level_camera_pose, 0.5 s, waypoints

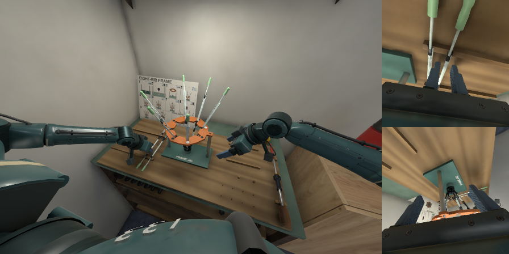R 140 394 343, -48 82 32, -56 0 -83, 95. L -225 531 440, 14 90 41, -95 1 31, 22. Base. Head 19 40. Camera 1328, 0 64 77, 100 0 0
R535598336452582532444500417095 L444633360514590541405501531022 B500500500 E500500

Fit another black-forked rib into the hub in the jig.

L444635361514590541405501531000
